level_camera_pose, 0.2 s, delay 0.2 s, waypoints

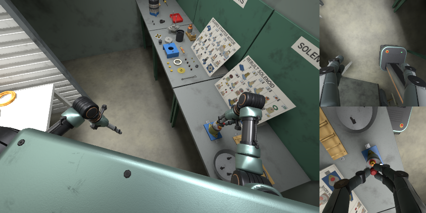R 364 686 289, -3 100 1, -100 -3 8, 6, tips 0 -13 145, 12 9 146, -12 11 147. L -288 681 255, 0 100 0, 97 0 -25, 126, tips 0 75 145, 12 -74 147, -12 -74 147. Base. Camera 1660, 0 86 50, 100 0 0
R591671322497600501400497508006t500500500i500500500m500500500 L428670314500600500597500475126t500500500i500500500m500500500 B500500500

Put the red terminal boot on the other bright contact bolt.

R591674322497600500400497509000t500506498i500497499m500494498
